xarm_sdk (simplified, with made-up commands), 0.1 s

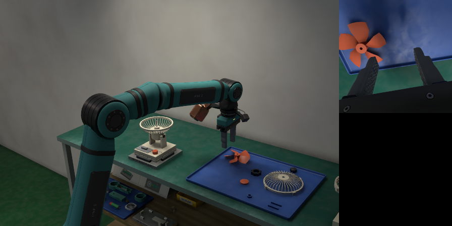R 797 12 121, 0 1 -100, -97 -23 0, 56. Camera -291 -1006 863, 57 73 -38, 78 -63 -5
arm.set_servo_cartesian([796.5, 12.3, 121.3, -179.9, 0.3, -76.6])
arm.set_gripper_position(432)

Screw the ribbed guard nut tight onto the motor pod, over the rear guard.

arm.set_servo_cartesian([819.5, -53.9, 90.7, -180.3, -0.3, -62.6])
